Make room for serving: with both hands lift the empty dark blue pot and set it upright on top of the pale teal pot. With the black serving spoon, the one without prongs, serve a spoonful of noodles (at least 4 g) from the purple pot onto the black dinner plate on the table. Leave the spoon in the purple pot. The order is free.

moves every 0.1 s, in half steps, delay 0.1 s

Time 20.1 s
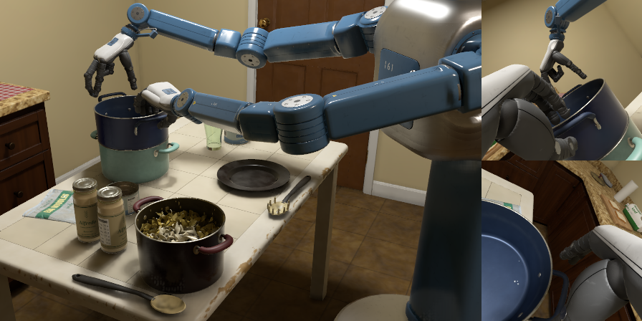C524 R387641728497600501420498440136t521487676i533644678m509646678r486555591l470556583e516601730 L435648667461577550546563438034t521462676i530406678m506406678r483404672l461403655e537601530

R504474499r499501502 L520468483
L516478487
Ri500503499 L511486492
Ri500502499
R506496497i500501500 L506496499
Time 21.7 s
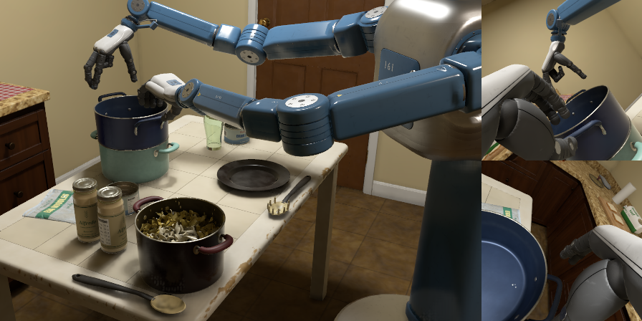C524 R387635727498600501420499440136t521487676i534646678m509646678r486557594l469556584e516599731 L439641663461577550546563438034t521461676i530406678m506406678r483405672l461403655e538598522

R510494470t500509501i500494500m500494500 L518492473
R514492445t500511500i500492500m500491500e502512498 L527488451
R517492425t500511500i500491500m500490500 L536486432
R520492404500498500500t500510500i500491500m500490500 L544484415
R522492390498496500500t500510500i500490500m500490500 L548482404
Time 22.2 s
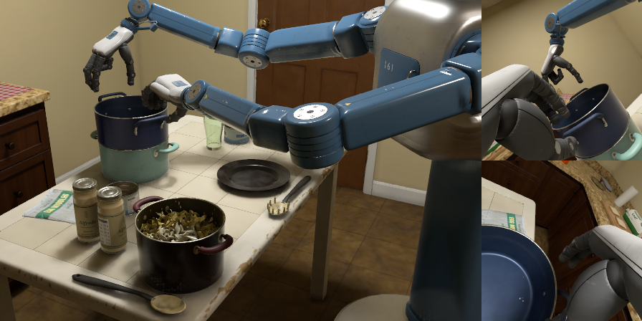C524 R390634714497600501420499440112t522502677i533634678m509634678r486557594l469556584e518603732 L445638651460577550546564438034t521461676i530406678m506406678r483405672l461403655e542600511

R523494381498494498500t500510500i500490500m500490500 L552482399
R523496379498492498500t500511500i500489500m500489500 L552484401500500498500e535460410
R524498377500490500500t500510500i500489500m500489500 L552486401e540462413
R524498377500488500500t500509500i500489500m500489500 L552490401497498496500e546466414
R524498375498486498500t500509500i500490500m500490500 L554494401497496494500e551474420
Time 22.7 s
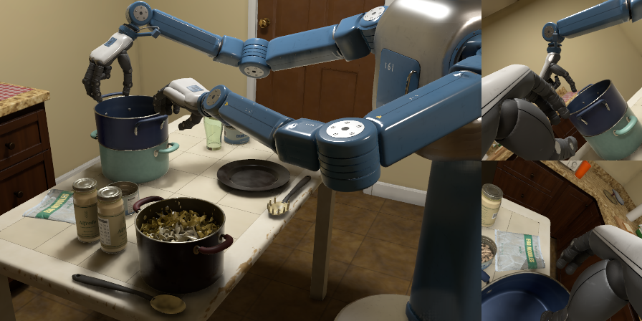C524 R396634682497600502425499434078t522518677i533617678m509617678r486557594l469556584e518611728 L458634624459577549547564439034t521461676i530406678m506406678r483405672l461403655e554599484

R522498375498488498500t500509500i500490500m500490500 L554496401497494494500e555472421
R522498375498488500500t500509500i500490500m500489500 L552498399497494494500e558468425
R524500375498488500500t500509500i500494500m500495500 L552498399497494496500
R524502377498488498500t500503500i500494500m500495500 L552496399497494496500
R522504377500490498500t500503500m500497500 L552498399497494494500
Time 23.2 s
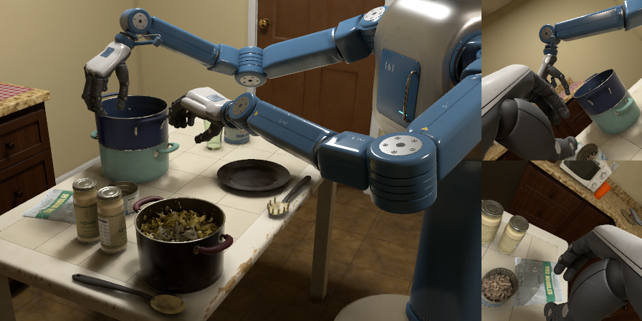C524 R402634647498600500433499426050t522532677i533603678m508603678r486557594l469556584e513616716 L472633596458579545553561441034t521461676i530406678m506406678r483405672l461403655e572597461

R522508377500490500500t500502499i500497499m500497499 L552498399497494494500
R522514377498490500500t500510498i500495499m500495499r500501497l501500497 L552498401497494494500
R523516379498490498500t500501500i500499500m501500500r500501500l501500500 L552498399497494496500
R522514377498492498500t500504500i500498500m500498500r500500499l501500499 L552498399497494496500
R522514377498492498500t500496501i500502501m500502501r500500502l500499502 L552498399497494494500
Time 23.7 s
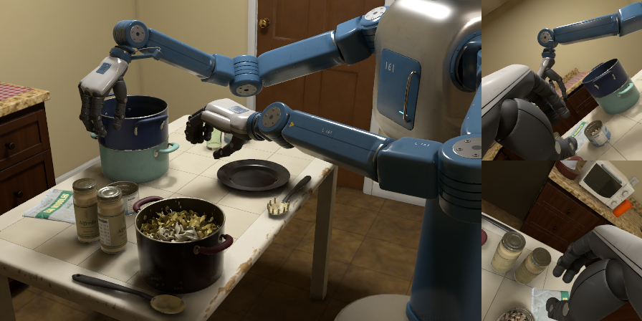C524 R407638614500600500440500420040t522537676i533597678m509598677r486557593l470556583e508619699 L485633569457581541558559444034t521461676i530406678m506406678r483405672l461403655e596590443

R522516377498492500500i500502500e482500422 L552498399497494494500e581424460
R523516379498490500500 L550498400497494496500
R523514383498492500500 L548498404497494496500
R518512402498494500500 L541498419497494494500
R515510423498494500500 L533496438497496494500
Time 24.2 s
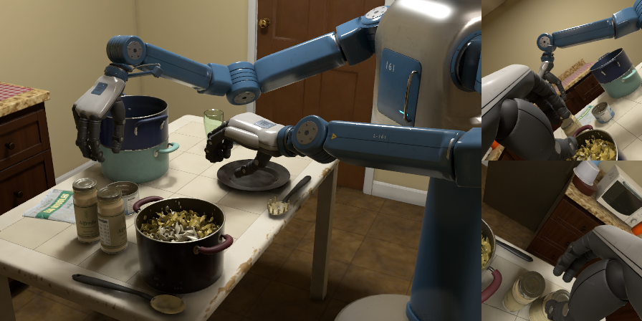C524 R413643581501600499446500416044t522534677i533599678m509599678r486557594l469555585e504620678 L499632541456582536563557447034t521461676i530406678m506406678r483405672l461403655e622577432

R513510435498494500500 L529498447497496496500
R511508440498496500500 L525498452497496496500
R510506444498496500500 L526498454497496496500
R510504446 L522498458
R511506450498496500500 L522498460497496496500
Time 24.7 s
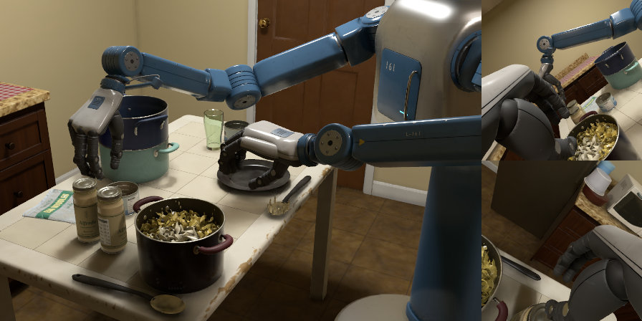C524 R416646563502600499451500413044t522534677i533599678m509599678r486557594l469555585e503619664 L506632526457583534566555449034t521461676i530406678m506406678r483405672l461403655e636563430

R511506452 L520498461
R509504462500498500500 L518498469497498496500
R506502475 L513498478
R505502481498498500500 L510498484e501482504
R505504481 L510498484498498498500e506498501
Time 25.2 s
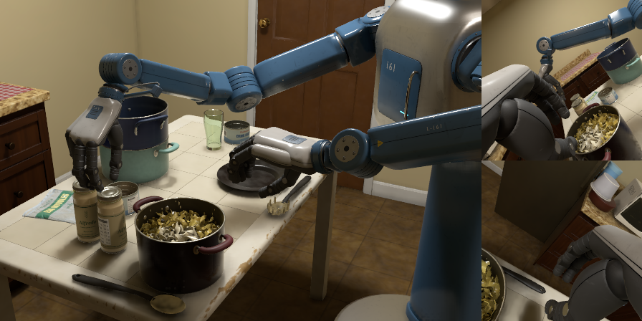C524 R419647551503600499453501412044t522534677i533599678m509599678r486557594l469555585e503618654 L511632517457584533568554450034t521461676i530406678m506406678r483405672l461403655e643552431

R505504479 L512498482e512502498
R507502479500498502500 L512496482498498498500e512504498
R507502479 L511498480e512508498
R505504481498498500500 L512498482e512512498
R505504481 L512496482e518514495
